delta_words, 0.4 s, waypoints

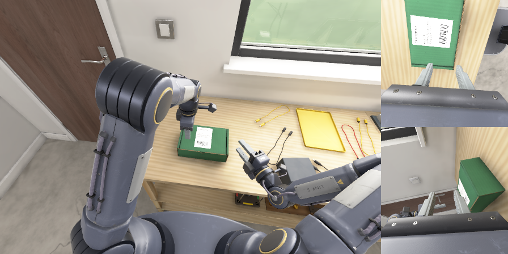R 202 606 370, -41 12 90, -3 99 -14, 40. L -8 596 442, 0 100 0, -14 0 -99, 50. Base. Head 6 52. Camera 766, 0 79 61, 100 0 0

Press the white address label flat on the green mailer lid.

R right 0 tipaway 0 open 11 L left 34 up 12 away 2 tipaway 0 B500500500 E500500
